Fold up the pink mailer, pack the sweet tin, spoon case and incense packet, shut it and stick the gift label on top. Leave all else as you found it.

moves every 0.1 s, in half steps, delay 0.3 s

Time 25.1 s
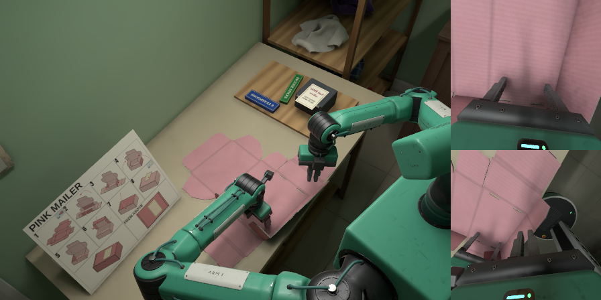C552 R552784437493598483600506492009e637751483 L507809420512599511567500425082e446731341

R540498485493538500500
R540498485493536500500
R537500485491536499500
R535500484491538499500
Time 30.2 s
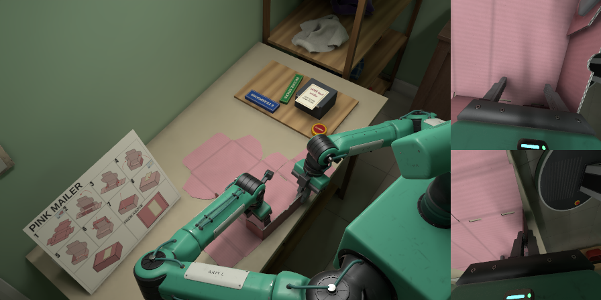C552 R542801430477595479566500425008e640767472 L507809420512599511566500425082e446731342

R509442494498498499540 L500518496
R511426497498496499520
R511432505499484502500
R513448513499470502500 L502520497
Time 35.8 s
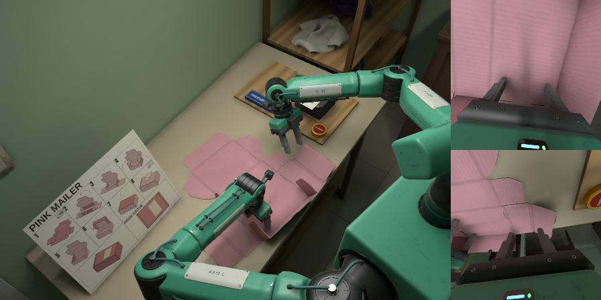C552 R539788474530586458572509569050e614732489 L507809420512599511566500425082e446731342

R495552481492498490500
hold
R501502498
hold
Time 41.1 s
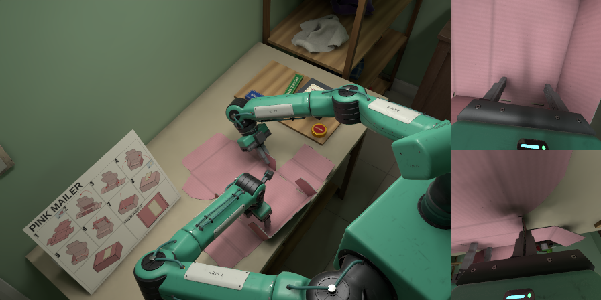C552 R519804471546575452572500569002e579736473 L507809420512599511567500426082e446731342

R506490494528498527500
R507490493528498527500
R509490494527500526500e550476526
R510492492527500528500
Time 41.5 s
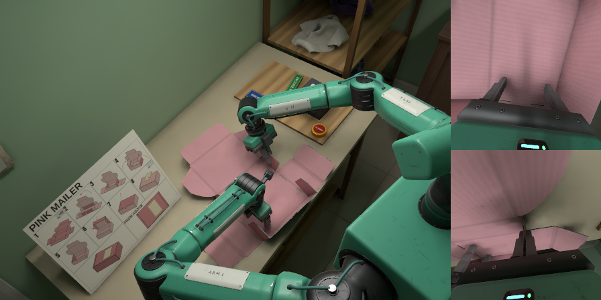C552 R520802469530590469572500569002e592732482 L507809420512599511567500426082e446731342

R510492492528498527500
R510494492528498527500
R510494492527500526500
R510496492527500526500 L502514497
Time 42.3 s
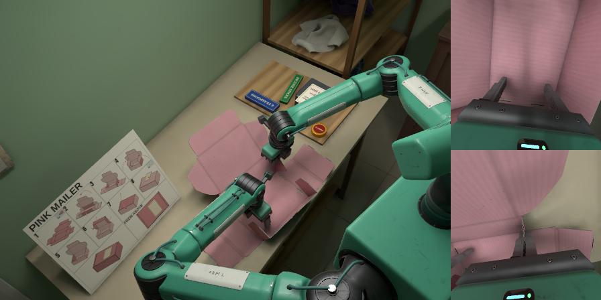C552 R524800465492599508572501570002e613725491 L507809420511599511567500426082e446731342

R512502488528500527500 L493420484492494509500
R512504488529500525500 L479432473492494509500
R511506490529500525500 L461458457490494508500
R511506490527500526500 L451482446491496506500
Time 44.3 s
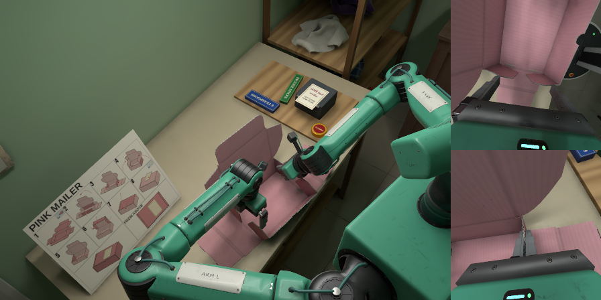C552 R528800461457579544572500570002e623732490 L499786410501600500572500430110e442717337

L499520502500500500500
R501502498500500500528 L496520502502500501492
L496520502
R504496498 L496520502502500501488
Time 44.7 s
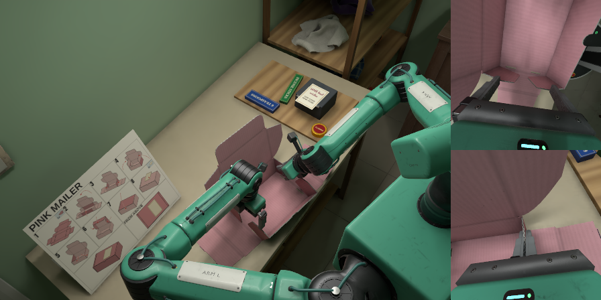C552 R528800461457579544572500570002e623732490 L498790411500600499571499430104e442719338

R518466483 L497524501500500500500
R536436468 L498522499500500500489
R551430475493500500500 L499524497
R556440492483498501500 L499522497498500499490
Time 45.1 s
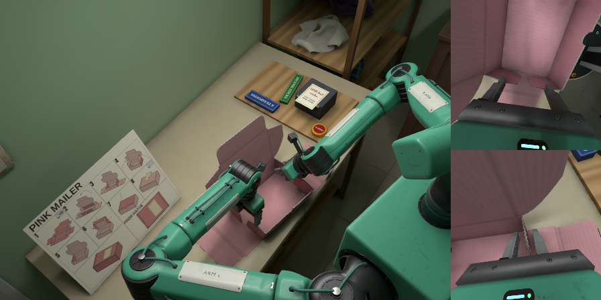C552 R528800461457579544572501570030e623733490 L497791412500600500571500430082e443719339

R559458515476498502500 L501524498
R557470530468496502470 L501520498
R559480538463496503500 L501522498
R557484542464496506500
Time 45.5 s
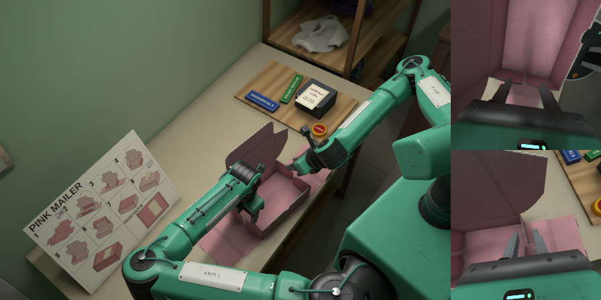C552 R538787456456581539571505570030e632726492 L497793412499600500571501430059e443720339

R556494543465496504500
R553502544463496503500
R549512546463496503500
R548520548465496504500
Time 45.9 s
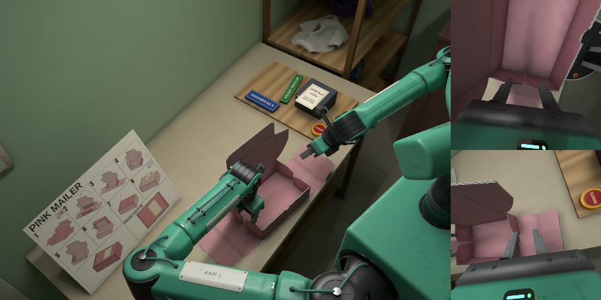C552 R550783463453587518569524568030e658717491 L497793412499600500571501430059e443720339

R548526548465496504500
R546526544465496504500
R538530537465496504500
R530538528465496504500
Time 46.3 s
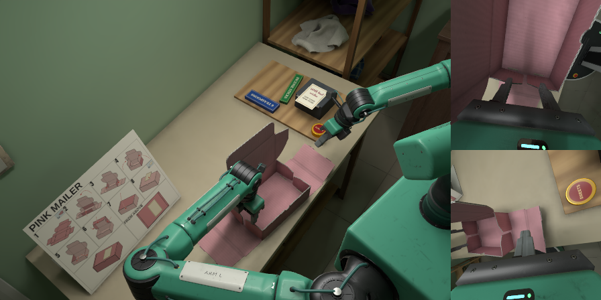C552 R561785473451587493566543561000e677713485 L497793413499600500571501430059e443720339

R513550513465496504500
R498556499465496504500e466530514
R490556489467496503500
R488550488473496502500
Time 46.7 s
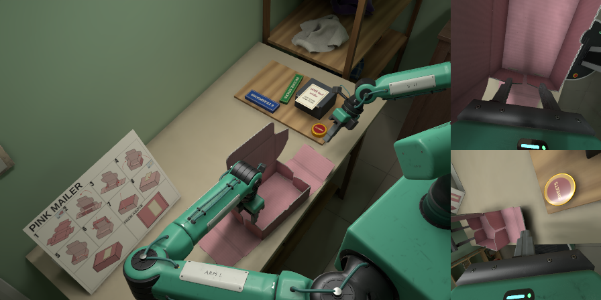C552 R570792481448580470563559550000e682714481 L497793413498600500571501430059e443720339

R492532490485498502500
R496510495495500501500
hold
hold
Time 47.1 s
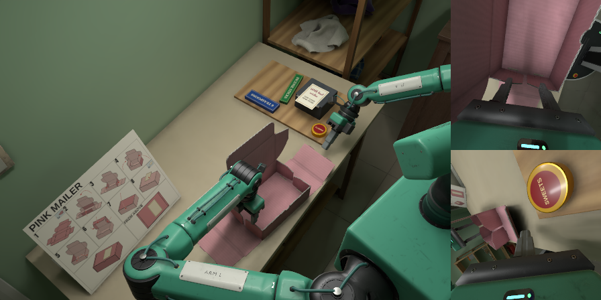C552 R569803481447569451560571536000e675721484 L497793413498600500571501430059e443720339

R488504481
R480510464
R473510460
R470502468500500500530
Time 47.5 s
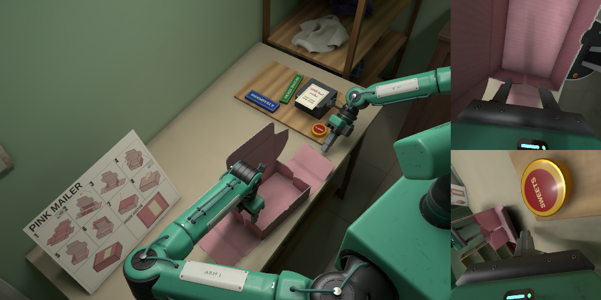C552 R568805480447568449560573534000e674723484 L497793413498600500571501430059e443720339

R471490475496502502500
R472480481494504506540
R469472481492504509530
R467470477489502510516
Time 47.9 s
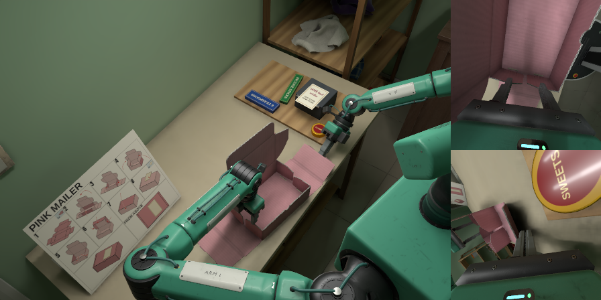C552 R563806473447568449560573534013e672724485 L497793413499600500571501430059e443720339

R459468468490502508500
R453468462494502506504e478498510
R452472459497500505500
R452474456
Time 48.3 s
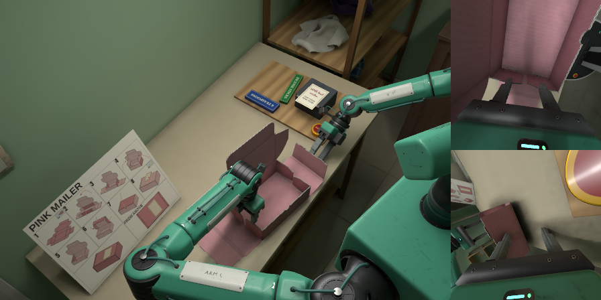C552 R558801469443562446557577529066e670725485 L497793413499600500571501430059e443720339

R452480456499500502500
R453484455500500500490
R454488456504500493500
R458488458513498487491e436466524
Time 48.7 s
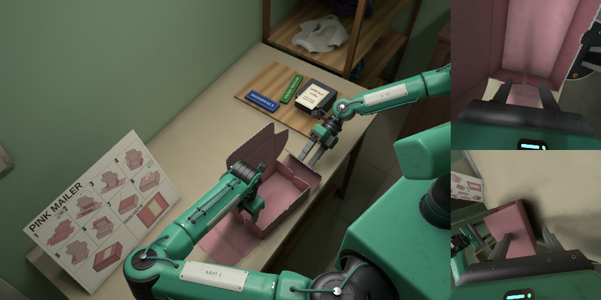C552 R548795461440558445554580526070e665725487 L497793413499600500571501430059e443720339

R468492464522494487500e432454524
R478496470528488489495
R484502476529484492500
R485504479530482490500
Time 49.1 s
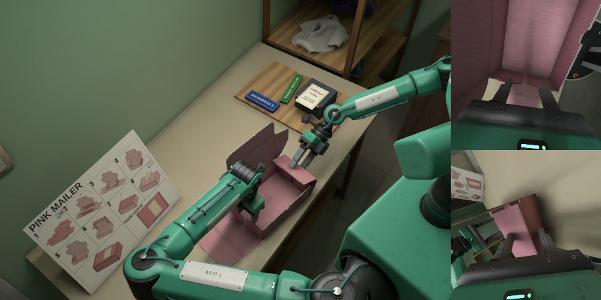C552 R539792453443563447557577529055e655723491 L497793413499600500571501430059e443720339

R486506480527488483500
R484506481524496480500
R484504483514500485497
hold
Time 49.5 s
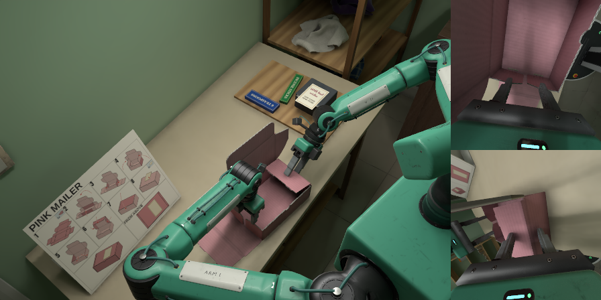C552 R535792448453576456558565550050e643714494 L497793413499600500571501430059e443720339

R491500492499498502500
hold
hold
R493504493512502496495
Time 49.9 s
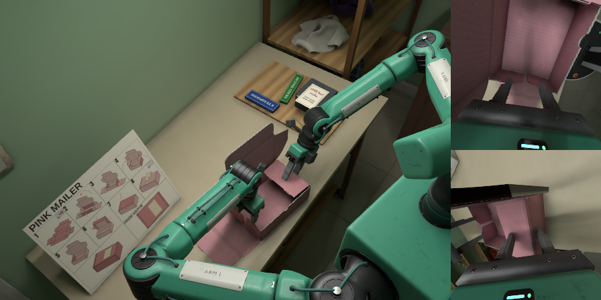C552 R534793446463586465564551558049e633707495 L497793413498600500571501430059e443720339

R493506493525504490490
R490508494532506487500
R491508495534506486490e429470494
R491508499535506489490
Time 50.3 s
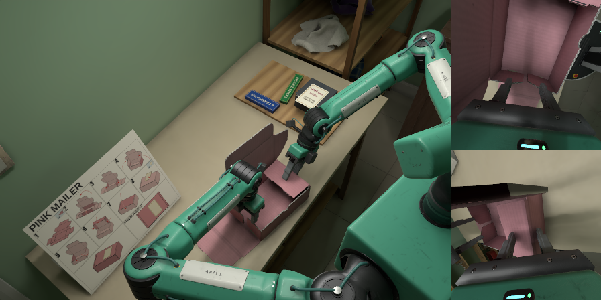C552 R534793447464588468565548560045e631706495 L497793413498600500571501430059e443720339

R490510501536504491500
R492512505536504494500
R490516508537504497500
R489518514536504503500
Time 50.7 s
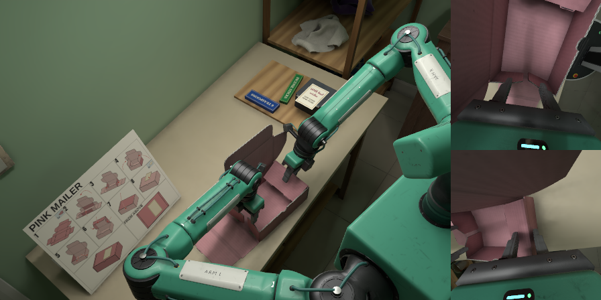C552 R534795447473596493571524566031e618699494 L497793413499600500571501430059e443720339

R490518517537502509503
R487520520535502516500
R483520520530502523500
R485526521524500519500
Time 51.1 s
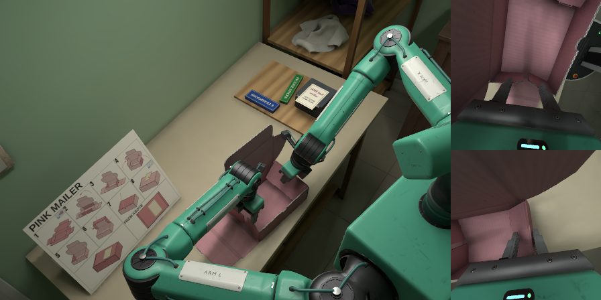C552 R533797449476595520573505568031e606699491 L497793413499600500571501430059e443720339

R489530519516500512500
R493522512507500507500
hold
hold
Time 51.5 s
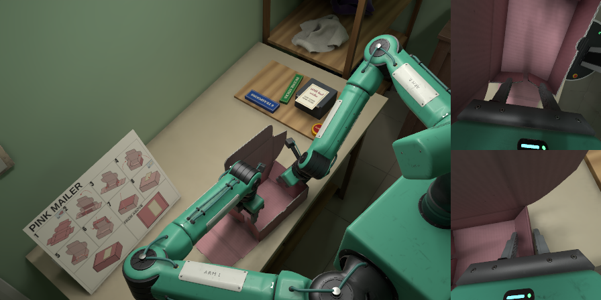C552 R529801453464585539573500568034e601706490 L497793413499600500571501430059e443720339

hold
R510506511501502498466
R515506514
R514502516
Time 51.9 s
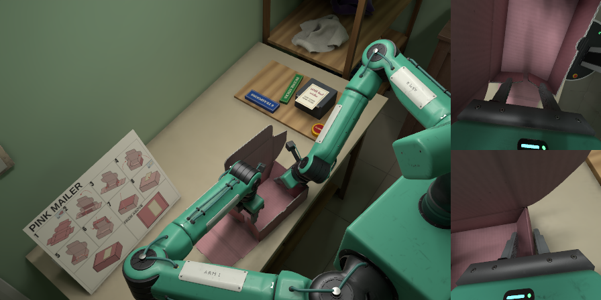C552 R528804454461582542573500568034e601709490 L497793413499600500571501430059e443720339

R506496506
R504494505
R504494505
hold
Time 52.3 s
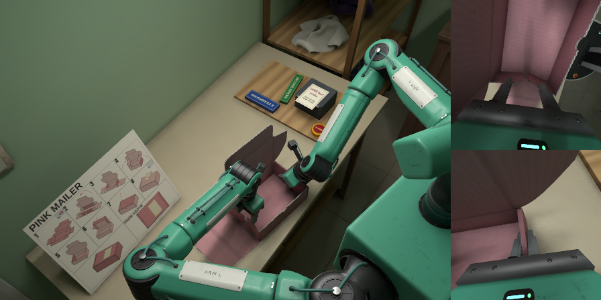C552 R530804456461582542573500568008e603709490 L497793413499600500571501430059e443720339

hold
hold
hold
hold
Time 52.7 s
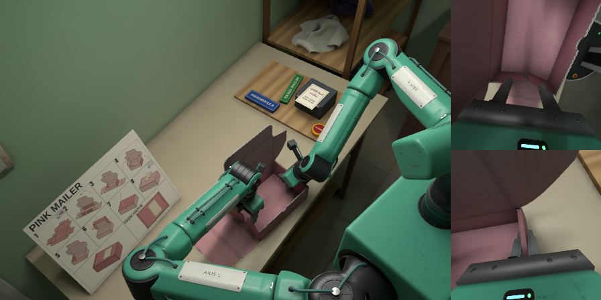C552 R530804456462582543573499568008e602708490 L497793413499600500571501430059e443720339

R504504505499500502507
R504512505
R505518503
R503522502501500498507
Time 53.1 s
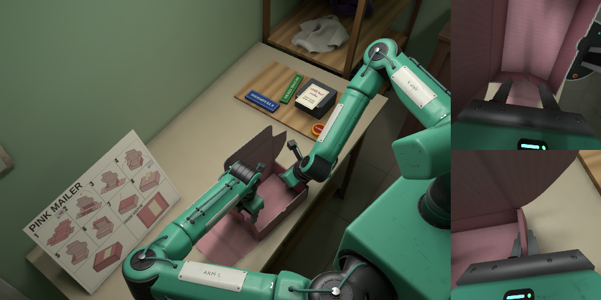C552 R530804456462582543573499568008e602708490 L497793413499600500571501430059e443720339

R503530502
R503534502498500499507
hold
R502528504
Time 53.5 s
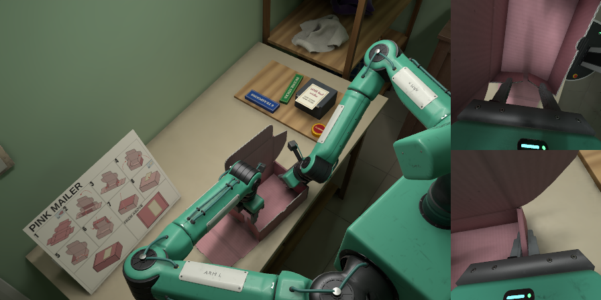C552 R530805456461581543573499568009e602710490 L497793413499600501571501430059e443720339

R501524505504500500507
hold
hold
R501514505503500502490 L495486490498496496500
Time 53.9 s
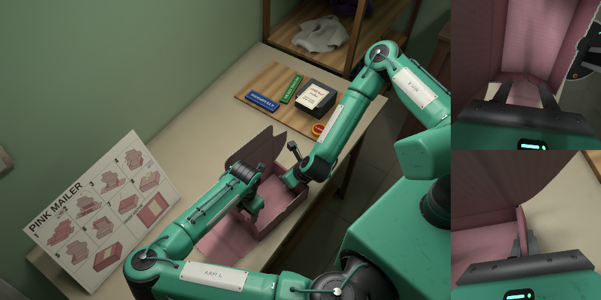C552 R530806456462583541573500568009e603710490 L497793413499600500571501430059e443720339

R501506505 L487458483498490492500e489476472
R500504504 L479454478501480487500e485476451
R501504503 L475472473500472484460
L469488467500468481460
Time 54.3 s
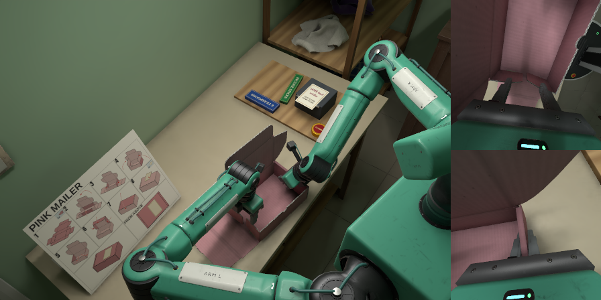C552 R530806456463583541573500568009e602710490 L496791412501600499573499431060e443720338

L467492466501468479460
L467494466501468479474
L466494467501468479500
L466496467498468480500
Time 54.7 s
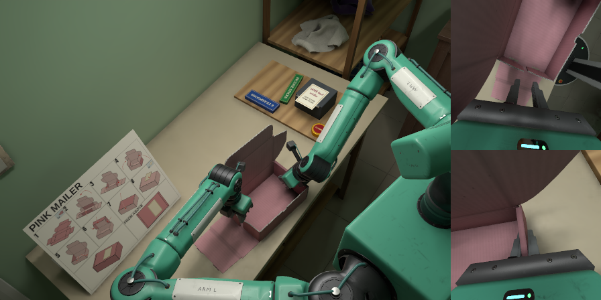C552 R530806456462583541573500568009e603710490 L490786406513599501584489447020e440717326

L468496469498468480500
L468494469500468481500
L466494467501468479500
L466494467501468479500
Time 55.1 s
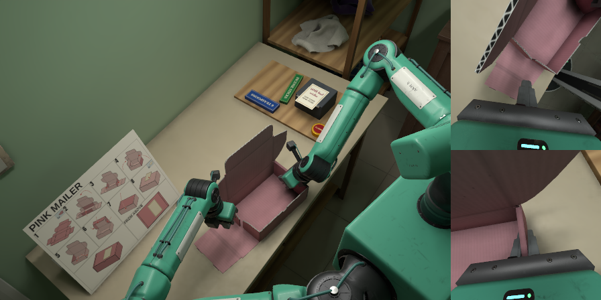C552 R530806456462583541573499568009e603710490 L482785399527596505592476468000e439718310

L466496467500468481500
L468498471500468481500
L470502472500468481500
L475510475501468479500e511494460
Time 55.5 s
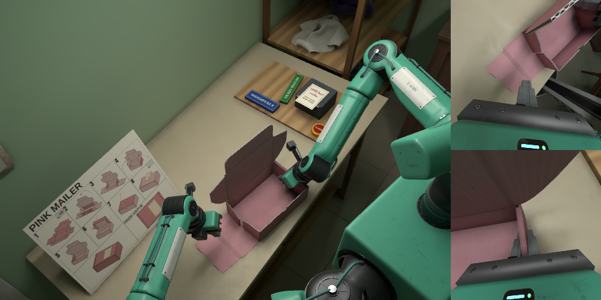C552 R530806456462583541573499568009e603710490 L476784393538592512592464487000e441717296

Re494502499 L479518478501468479500
L483526482500468481500
R503504502502500504500 L488534485500468481500
R502504504499500509500 L492540490500468481500
